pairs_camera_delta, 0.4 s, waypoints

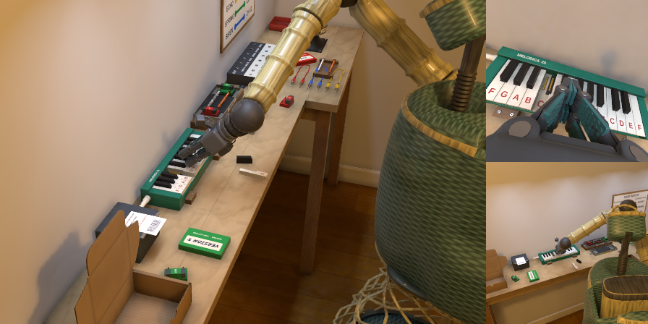R -152 -14 1671, -71 45 54, 29 -52 81, 0. Camera 973, 3 -84 -54

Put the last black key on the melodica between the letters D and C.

position x=+83 y=-38 z=+10 rotation rx=+0.3 ry=-6.8 rz=-4.2 grip=+33
